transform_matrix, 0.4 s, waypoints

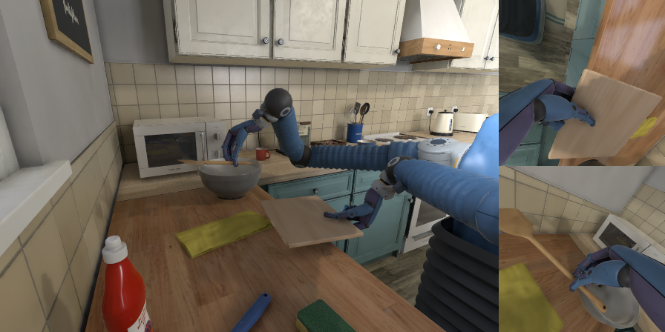R 730 -461 199, 29 7 -96, 55 -82 11, 9, tips 15 34 144, 23 59 142, 5 58 142, -11 56 138. L 519 -226 68, 87 -45 -19, 15 -12 98, 10, tips 15 -33 145, 24 -58 143, 6 -57 143, -9 -36 58. Camera 961 269 416, -35 -89 -29, -93 37 -1
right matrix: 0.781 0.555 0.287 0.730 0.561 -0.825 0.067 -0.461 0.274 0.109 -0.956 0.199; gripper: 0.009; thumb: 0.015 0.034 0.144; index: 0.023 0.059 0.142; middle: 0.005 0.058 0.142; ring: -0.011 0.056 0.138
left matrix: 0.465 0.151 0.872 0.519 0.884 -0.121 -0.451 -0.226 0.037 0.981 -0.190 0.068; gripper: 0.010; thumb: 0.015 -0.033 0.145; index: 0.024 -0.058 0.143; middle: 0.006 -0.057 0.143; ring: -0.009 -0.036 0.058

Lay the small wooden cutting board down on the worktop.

right matrix: 0.784 0.549 0.289 0.771 0.555 -0.829 0.068 -0.387 0.277 0.108 -0.955 0.159; gripper: 0.000; thumb: 0.015 0.049 0.143; index: 0.022 0.051 0.139; middle: 0.006 0.053 0.140; ring: -0.011 0.054 0.137
left matrix: 0.349 0.177 0.920 0.502 0.936 -0.104 -0.336 -0.187 0.036 0.979 -0.202 0.023; gripper: 0.000; thumb: 0.017 -0.052 0.142; index: 0.021 -0.040 0.135; middle: 0.006 -0.042 0.134; ring: -0.009 -0.035 0.058
